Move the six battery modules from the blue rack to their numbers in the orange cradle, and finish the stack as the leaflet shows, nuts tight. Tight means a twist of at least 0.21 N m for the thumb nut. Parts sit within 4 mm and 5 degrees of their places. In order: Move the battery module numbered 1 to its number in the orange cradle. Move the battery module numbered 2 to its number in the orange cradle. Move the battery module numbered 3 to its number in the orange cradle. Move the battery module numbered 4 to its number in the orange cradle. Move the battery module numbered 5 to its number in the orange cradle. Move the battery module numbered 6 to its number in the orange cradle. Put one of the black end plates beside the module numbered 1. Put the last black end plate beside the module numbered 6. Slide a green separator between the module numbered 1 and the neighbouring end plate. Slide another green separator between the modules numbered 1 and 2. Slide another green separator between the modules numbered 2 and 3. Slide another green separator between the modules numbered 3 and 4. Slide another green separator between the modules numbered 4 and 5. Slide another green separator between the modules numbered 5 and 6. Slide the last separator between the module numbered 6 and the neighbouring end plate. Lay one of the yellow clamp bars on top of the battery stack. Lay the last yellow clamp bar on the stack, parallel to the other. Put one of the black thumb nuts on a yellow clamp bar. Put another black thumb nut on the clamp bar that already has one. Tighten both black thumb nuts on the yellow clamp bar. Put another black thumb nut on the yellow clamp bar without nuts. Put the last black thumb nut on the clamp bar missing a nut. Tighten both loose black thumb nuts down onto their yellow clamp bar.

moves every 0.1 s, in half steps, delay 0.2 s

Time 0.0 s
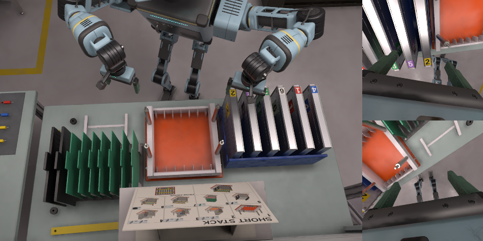C569 R448757385500600500405500532110e404715447 L566761377501600500405501533110e622716429

hold
R500494500 L500494500
R502480501e497504494 L500482500e498472508
R501464503497500501500e496500491 L501466503497500501500e494448515
R499450502e500486496 L499450502e493436517
R501444503e508478497 L501444503e492434516
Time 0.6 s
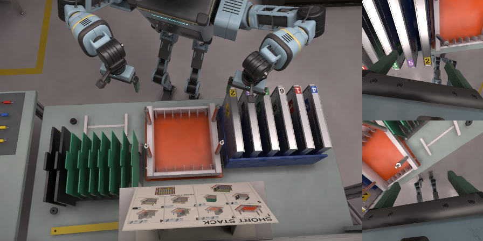C569 R448752385500600499405500532110e403715446 L566757377501600499405501532110e621711431

R504444502e511470501 L502448501e493436514
R502456501499500502500e510468503 L502456501e494442511
R500456500e510466507 L500456500498500499500e494442511
R500454500e511462508 L500454500497500501500e495438513
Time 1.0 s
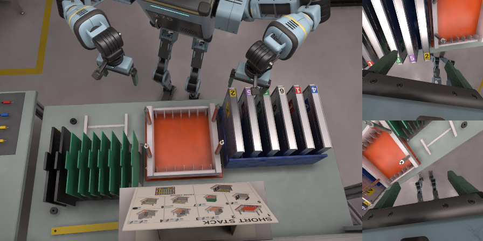C569 R448741386499600498405500532110e405709446 L566745378500600499405501533110e619697434

R499456502e514460512 L501456503e493438514
R502458501e516462513 L501458503e491440513
R502464501e518466514 L500464500e490444511
R501464498e522466514 L501464498e486444509
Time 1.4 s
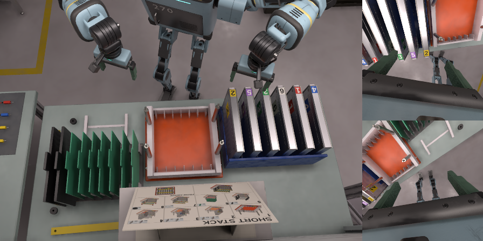C569 R448730386499600498405500533110e409700448 L566735378500600498405501533110e618684437

R497474496e527472514 L499472497503500499500e486450506
R498492495501498498500e531482514 L498486495e481456501
R499506493504498497500e521498507 L498502495503500499500
R498512495503500499500 L500510496
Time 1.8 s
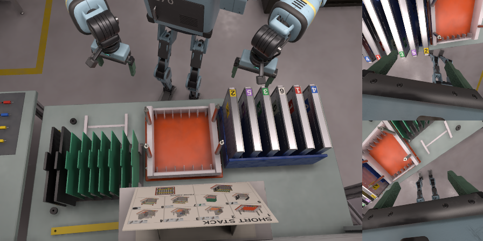C569 R448725386499600498405500532110e415694451 L566729378500600499405501533110e614673438

L501512498
hold
hold
hold
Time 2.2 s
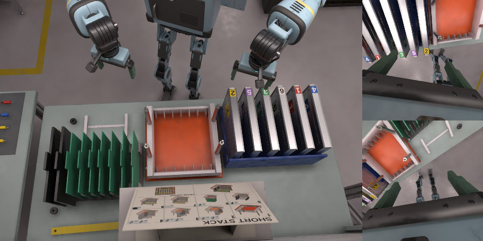C569 R448727385500600500405500532110e416695451 L565731377501600500405501533110e614673437

L503498499
L507498499500498500500
L514498503500494500500
L520498506499492502500
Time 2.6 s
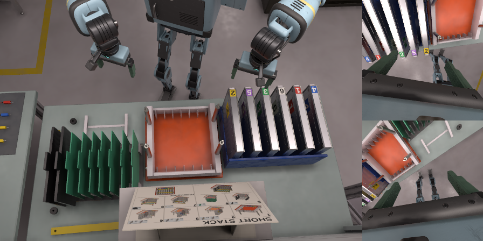C569 R448727385500600500405500532110e415695451 L566731377501600500405501532110e614673437

L526500507500490504500
L531502510500488504500e524508519
L536506512500486504500e528510524
L540506514502484505500e535518528
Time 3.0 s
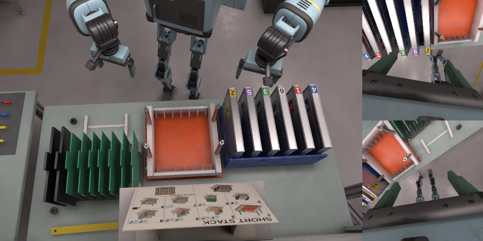C569 R448726385500600500405500532110e416695451 L572731379498600500403498525110e619675440

L541510517503482508500e538526527
L540514519503482508500e538530527
L539518521504482509500e540536528
L535526523505480512500e541542529
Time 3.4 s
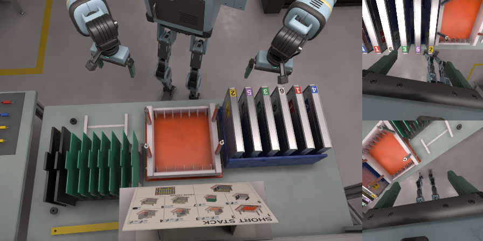C569 R448727385500600500405500532110e416695451 L580733382493600501401493512110e626680446

L530530525505480512500
L522534527506482514500
R500502500 L511540526508484515500
L499544527509486516500
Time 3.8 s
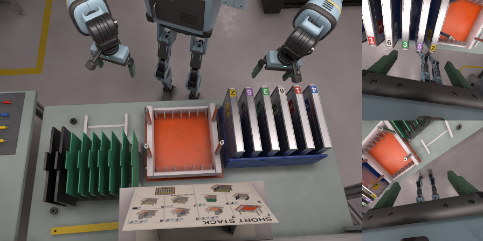C569 R448726385500600500405500532110e416695451 L587740387483599503401483497110e635691452

L489544526509488516500
L475546525511492517500e516570499
L460544524511496517500e509576491
L447544524512498515500e505582482
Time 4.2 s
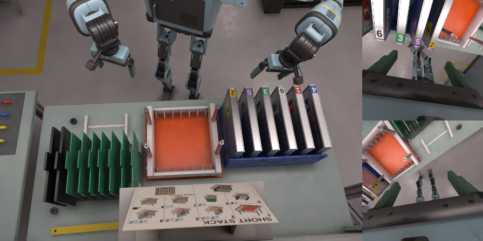C569 R448726385500600500405500532110e416695451 L585749393470595508405472487110e641706454

L436536523510502515500e495580475
L426532524510506515500e487580468
L417528524510508515500e478572459
L408516524508512511500e470562450
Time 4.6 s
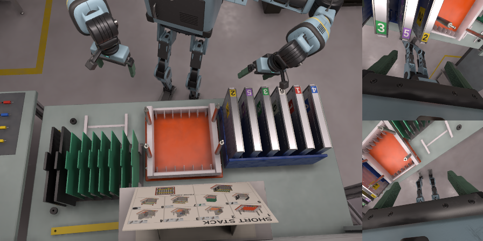C569 R448726385500600500405500532110e416695451 L572758398460590516409462485110e640724449

L404512528507516508500e462556444
L403504530503518506500e455546440
L404498533501520503500e449534437
L405494538500522500500e441524435
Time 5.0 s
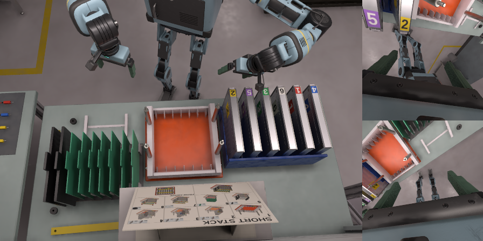C569 R448726385500600500405500532110e416695451 L552761404457587525410457493110e632736437

L411490541496522498500e439514436
L416486544495524497500e436502437
L423488543492524494500e433494438
L431486545489522492500e431484441
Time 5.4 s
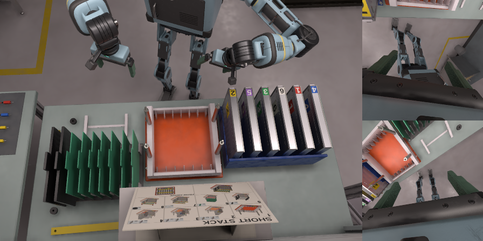C569 R448727385500600500405500532110e416695451 L532759412463588530409459509110e619739423

L440486545488522489500e432476448
L450490544488520489500e434470454
L456490540486520488500e437462460
L464496538484518487500e437462465
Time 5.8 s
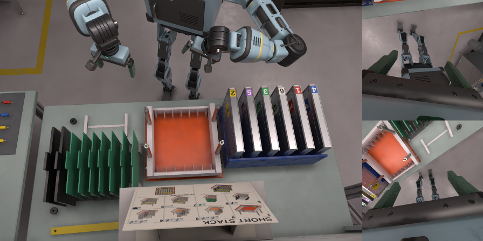C569 R448726385500600499405500532110e416695451 L519756421475593527409468527110e604734411

L471492534481516488500e442458469
L479496532483514489500e447460477
L483498527484512487500e451460481
L488498523483510489500e455458487
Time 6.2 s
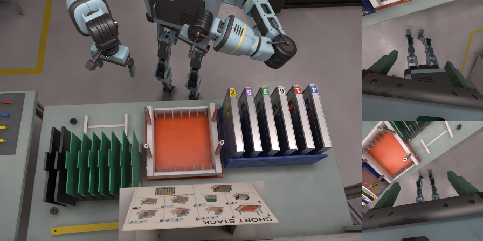C569 R448727385500600500405500532110e416695451 L512756429487598517411481541110e591726405

L491500518485510490500e460462490
L494502515487508491500e466468491
L496500512489506492500e469470495
L498500508490506493500e477474497
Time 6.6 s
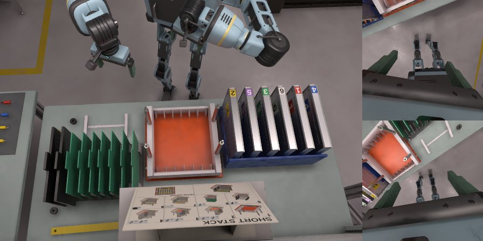C569 R448727385500600500405500532110e416695451 L510755433496600506413493549110e582717402

L499500506491504495500e482480500
L500500504495502497500
L499500502
hold
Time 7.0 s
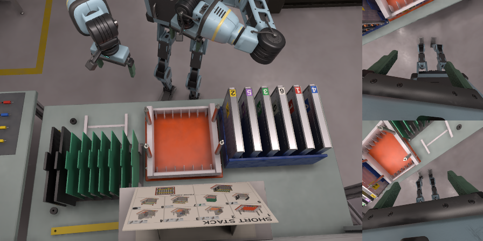C569 R448726385500600500405500532110e416695451 L510755435500600500415500552110e578713402

hold
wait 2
R502500501
R505502498499502497500
R513506498499504493500 L500500500498500499500
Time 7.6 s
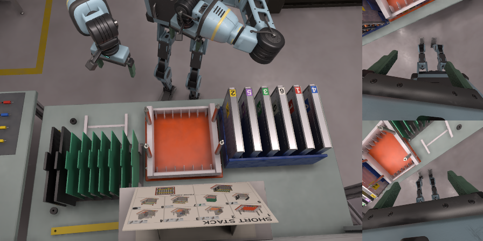C569 R448726385500600500405500532110e416695451 L509755435500600500415500552110e578713402

R518510496499506488500
R524510497499508484500e493506501
R531512496497512480500e487504502
R540512496499514477500e487508502
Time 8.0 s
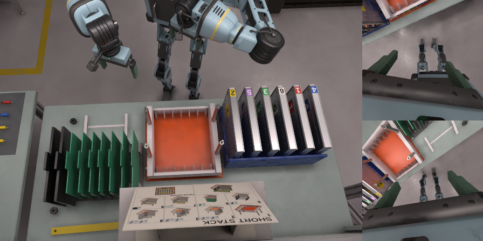C569 R452728384508600499407508536110e415696451 L509755435500600499415501552110e578713402

R548512496501516471500e490512502
R552512496502520467500e486514501
R556506496503524463500e482516504
R559504499508528459500e483518502
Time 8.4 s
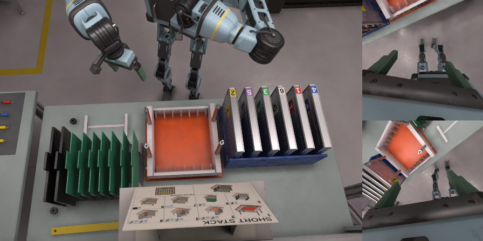C569 R462730383527596496416526547110e412698451 L509755435500600499415501552110e577713402

R565498500513530455500e480520503
R567488501516534452500e479520505
R565488500523538449500e478526504
R564474500527540444500e478522507
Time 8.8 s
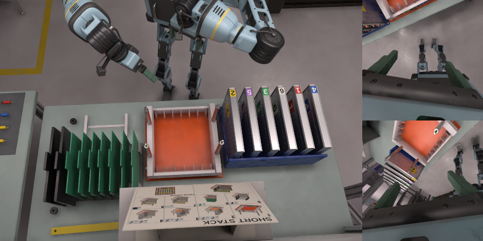C569 R475730383556583494441544567110e408703452 L509756435500600499415501552110e577713402

R558470497535542442500e477524506
R551464493543544439500e477526506
R541460487549546438500e476530508
R531452485554546436500e476528512
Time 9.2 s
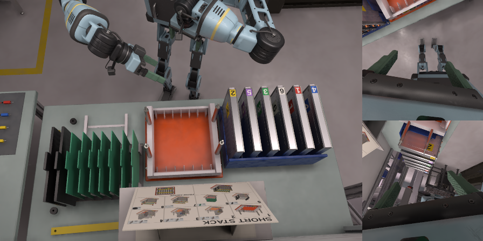C569 R488724383583555490485540590110e404708453 L509756435500600499415501552110e577713402

R518454478564546434500e474530511
R502462470571546434500e474532511
R488470462576546434500e473534513
R475478457578544433500e475530516
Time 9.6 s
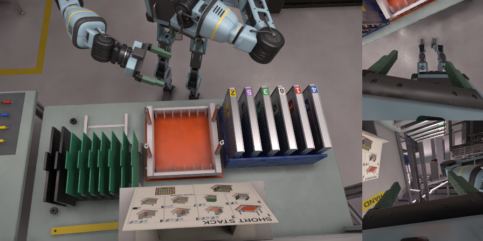C569 R493715378595519475527491596110e398714455 L510756435500600499415501552110e577713402

R462498453584544431500e476534515
R452514450586544430500e475532516
R444534452588542431500e477532517
R436552455592542433500e476530519
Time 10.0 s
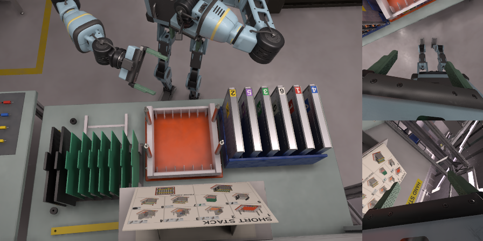C569 R485713368585495448531425558110e393720459 L509755435500600499415501552110e577713402

R431572464594544434500e478530520
R430592474591546435500e478530520
R427612489594548437500e477526522
R427626502593550440500e479524523
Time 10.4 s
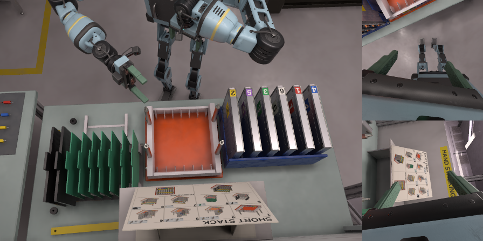C569 R471726360563502422493401492110e389726463 L509755435500600499415501552110e578713402

R427624518586550448500e479518523
R428626534583552453500e481514524
R429626549579554458500e481512524
R430614560575556465500e481506524
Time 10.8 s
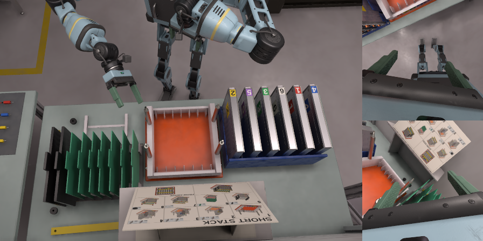C569 R455754364539536415444436447110e384731468 L509755435500600499415501552110e577713402

R430608572572554470500e481504524
R433598580568554475500e481502524
R435582585562552481500e481498524
R437572589558550485500e482496522
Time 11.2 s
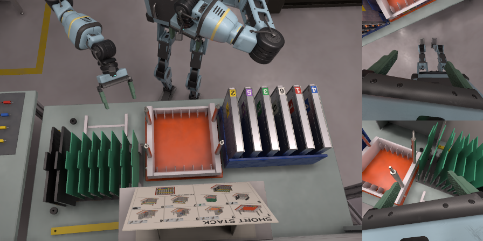C569 R441777378521570432412483455110e379732474 L509755435500600499415501552110e578713402

R439558590553550489500
R447544587548546494500
R452534583545540496500
R456526579541536499500
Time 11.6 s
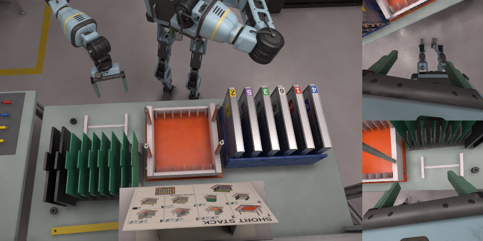C569 R428790398509591459401504488110e375732479 L509755435500600499415501552110e577713402

R462520573536534501500e490490515
R468512565531530501500
R473506556526524502500
R479506548523520503500
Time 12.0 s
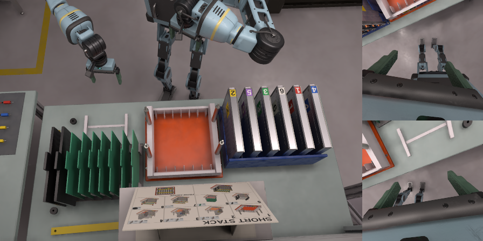C569 R420795414503599484401505515110e373730483 L509755435500600499415501552110e577713402

R482504538519516503500
R488500527513512500500
R492500519509508500500
R497500510
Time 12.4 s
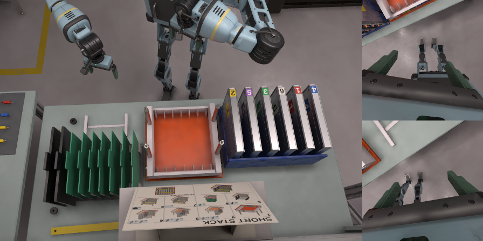C569 R416796423500600498404501528110e372730486 L509755435500600499415501552110e577713402

R498500504502502501500
hold
R501500498
hold
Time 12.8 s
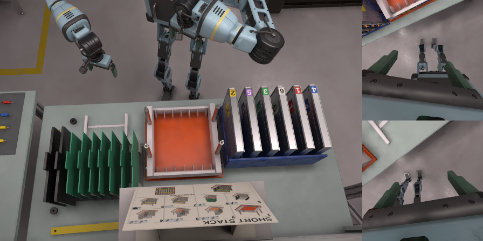C569 R416796424500600500405500530110e371730486 L509755435500600499415501552110e577713402

hold
R521492491500502500500 L489518494500504500500
R543482478500506500460 L479540489500506500460
R566472465500510500460 L470556484500506500460
R581466457500512500460e545484431 L466562482500506500460
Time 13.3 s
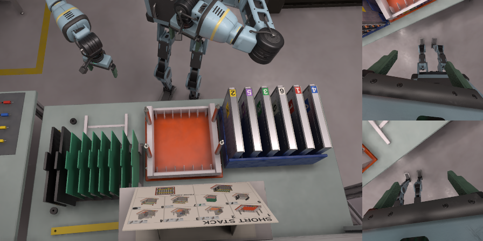C569 R419795423500600500405500531110e374730482 L508758434500600499416501554110e576716401

R590464453499512502465 L469554486500506500465
R592462454499514502500 L478540491499506502500
R594462455500514500500 L487522495
R595462453500514500500
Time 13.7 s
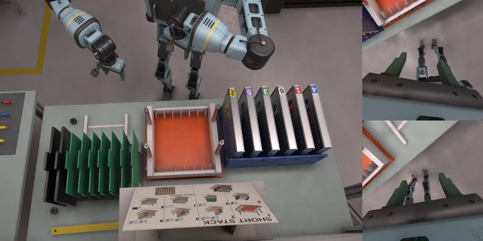C569 R436788413500600500408500539058e385727466 L501770431501600499418501557058e571723401

R595462453500514500500e580478438
R592462454500512500500
R589464456498512499500
R582468460498512499500
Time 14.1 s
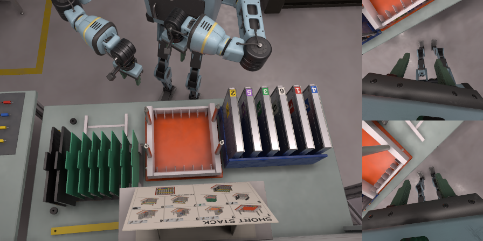C569 R457779403500600501413500549058e402723453 L500772430500600499419501558058e571723401

R565472466499510502500
R546480477499506502500
R524490488 L500500500
L500500500
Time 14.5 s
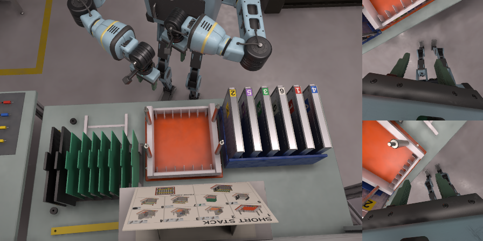C569 R473773395500600501417499556058e417720446 L500772430500600499419501558058e571723401

hold
hold
hold
B501502502
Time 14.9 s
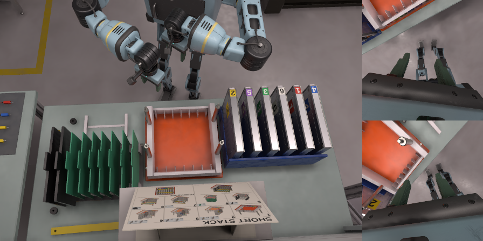C569 R474772394500600500417500556058e418720445 L500772430500600499419501558058e571723401

B503505505
B505509509
B508513513
B510517517
